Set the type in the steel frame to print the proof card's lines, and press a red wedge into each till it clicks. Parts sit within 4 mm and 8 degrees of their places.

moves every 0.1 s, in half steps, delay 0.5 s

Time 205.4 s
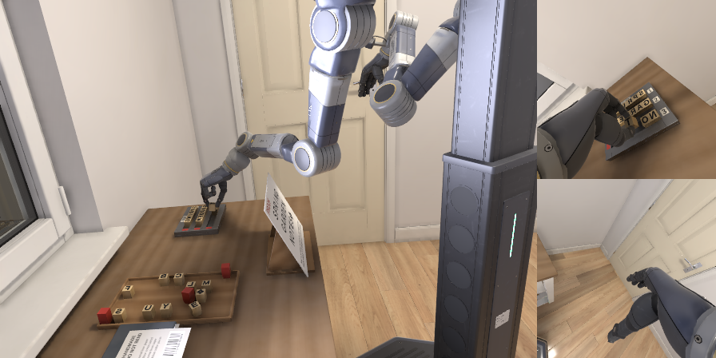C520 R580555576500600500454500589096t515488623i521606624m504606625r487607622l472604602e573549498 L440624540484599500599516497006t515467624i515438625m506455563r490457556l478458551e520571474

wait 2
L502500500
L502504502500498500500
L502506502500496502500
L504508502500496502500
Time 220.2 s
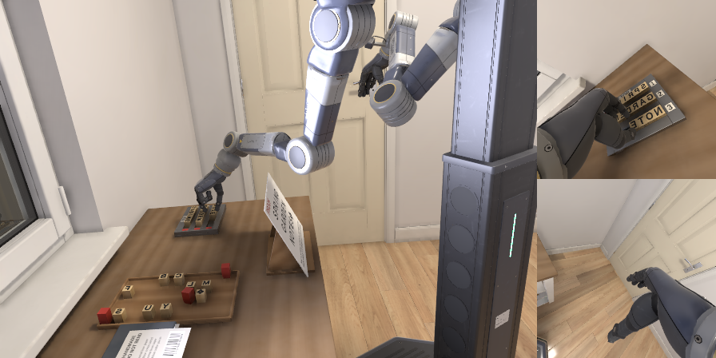C520 R580555577500600500454500589096t515488623i521606624m504606625r487607622l472604602e573549498 L438625535499600500600501503012t515472624i516434625m506455563r490458556l478458551e517570475

L465498383500456502500m500500502r500500502
L465498385500456504500m500500502r500500502l500500501
L467498383500456504500
L465498383502456502500i500501500
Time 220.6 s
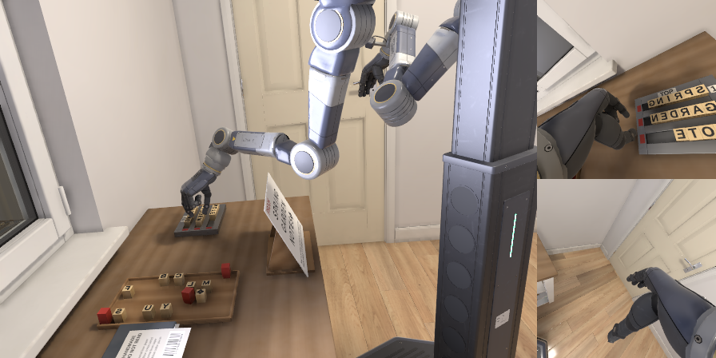C520 R580555576500600500454500589096t515488623i521606624m504606625r487607622l472604602e573549498 L431619513498600500594502534012t515473624i515433625m506457570r490459562l478460557e519571471

L465498383502454502500
L465498383502454504500
L467496385502456504500
L467496383500456504500
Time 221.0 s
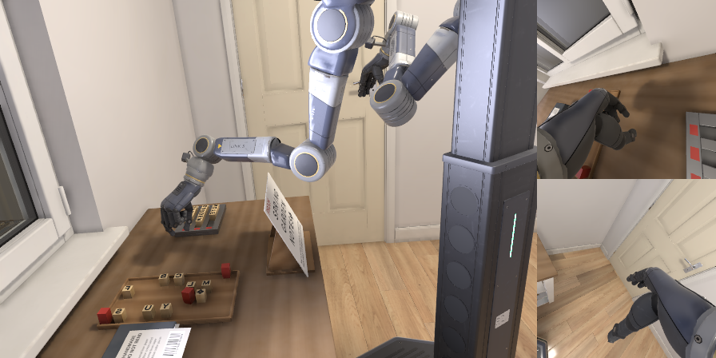C520 R580555577500600500454500589096t515488623i521606624m504606625r487607622l472604602e573549498 L423620487496600500578503563014t515473624i515432625m506457573r490459565l479461559e518571469

L467498383500456502500
L467500387502458502500
L468502395502460504500
L476512418502468504500
